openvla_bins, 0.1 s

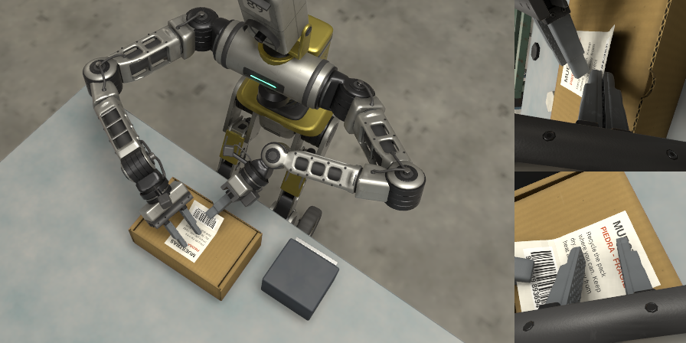R -159 150 1389, 50 79 36, -69 62 -38, 34. L -106 98 1411, -72 64 25, 29 -4 96, 0. Base. Camera 1403, 4 -47 -88

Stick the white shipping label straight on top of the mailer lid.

128 128 128 128 128 128 79 128 128 128 128 128 128 1 128 128 128
